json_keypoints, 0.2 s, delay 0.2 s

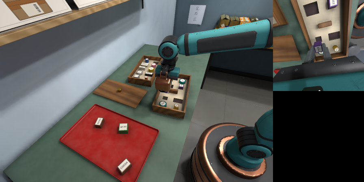R 565 -83 105, 0 0 -100, -98 18 0, 25. Base. Camera 574 490 584, 20 -72 -66, -98 -20 -7
{"arm": {"points": [565.2, -83.3, 225.4, 587.0, -86.8, 105.3, 542.8, -78.9, 105.4]}, "base": [0.0, 0.0, 0.000]}

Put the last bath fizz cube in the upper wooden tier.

{"arm": {"points": [563.5, -84.0, 214.5, 573.0, -85.4, 94.5, 553.4, -81.9, 94.5]}}
